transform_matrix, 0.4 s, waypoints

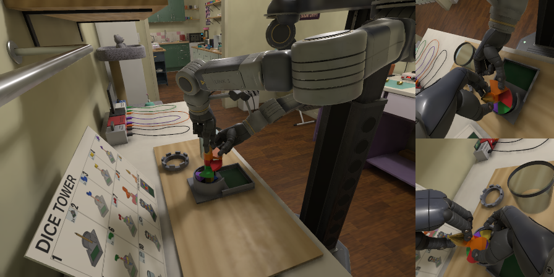R 422 -26 129, 78 47 -42, 33 -87 -36, 36, tips 17 11 125, 15 81 126, 6 43 74, -10 40 66, -21 39 59. L 452 -3 167, 13 21 -97, 49 83 25, 18, tips 16 -30 124, 23 -63 125, 6 -63 125, -10 -43 55, -22 -42 51. Base. Camera 628 560 502, -27 -85 -46, -95 32 -4
right matrix: 0.533 0.333 0.778 0.422 -0.139 -0.872 0.469 -0.026 0.834 -0.359 -0.419 0.129; gripper: 0.036; thumb: 0.017 0.011 0.125; index: 0.015 0.081 0.126; middle: 0.006 0.043 0.074; ring: -0.010 0.040 0.066; little: -0.021 0.039 0.059
left matrix: -0.860 0.492 0.134 0.452 0.510 0.834 0.211 -0.003 -0.008 0.250 -0.968 0.167; gripper: 0.018; thumb: 0.016 -0.030 0.124; index: 0.023 -0.063 0.125; middle: 0.006 -0.063 0.125; ring: -0.010 -0.043 0.055; little: -0.022 -0.042 0.051
base: 0.000 0.000 0.000

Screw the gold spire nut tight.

right matrix: 0.542 0.326 0.775 0.422 -0.123 -0.881 0.457 -0.027 0.832 -0.342 -0.437 0.120; gripper: 0.021; thumb: 0.003 0.024 0.122
left matrix: -0.821 0.553 0.145 0.451 0.572 0.793 0.210 -0.002 0.001 0.255 -0.967 0.167; gripper: 0.003; thumb: 0.013 -0.059 0.112; index: 0.021 -0.049 0.120; middle: 0.006 -0.048 0.118; ring: -0.010 -0.042 0.056
